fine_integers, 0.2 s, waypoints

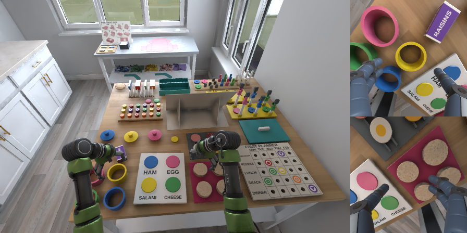R 507 -157 970, 0 0 -100, -51 -86 0, 83, tips 0 -51 146, 12 49 147, -12 49 147. L 500 274 974, 0 0 -100, 68 -73 0, 108, tips 0 63 145, 12 -62 146, -12 -62 146. Base. Camera 111 -7 1691, 71 -3 -71, -5 -100 0
50715,-15736,97046,-30241,8358,8,8274,0,-5056,14570,1151,4928,14674,-1151,4927,14674,50002,27447,97352,-29239,-11470,-18,10759,0,6287,14535,1152,-6182,14648,-1151,-6182,14648,0,0,0

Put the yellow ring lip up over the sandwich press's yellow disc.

50990,-15568,96942,-30266,8364,34,8282,0,-5027,14497,1151,4953,14678,-1152,4953,14678,50281,27619,97173,-29292,-11426,60,10740,0,6266,14571,1151,-6219,14641,-1152,-6218,14641,0,0,0
